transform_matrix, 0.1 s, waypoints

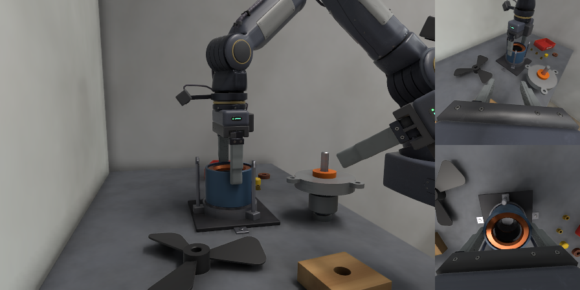R 511 -280 88, 0 0 -100, -24 -97 0, 96. L 444 -36 157, 35 -77 -53, -91 -41 0, 56. Base. Camera 790 266 235, -42 -90 -15, -91 42 -1
right matrix: 0.971 -0.240 0.001 0.511 -0.240 -0.971 -0.001 -0.280 0.001 0.001 -1.000 0.088; gripper: 0.096
left matrix: 0.218 -0.911 0.349 0.444 -0.484 -0.412 -0.772 -0.036 0.847 -0.001 -0.531 0.157; gripper: 0.056
base: 0.000 0.000 0.000

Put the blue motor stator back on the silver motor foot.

right matrix: 0.966 -0.260 -0.001 0.511 -0.260 -0.966 -0.006 -0.280 0.000 0.006 -1.000 0.091; gripper: 0.086
left matrix: 0.218 -0.911 0.350 0.443 -0.483 -0.412 -0.772 -0.035 0.848 -0.001 -0.530 0.157
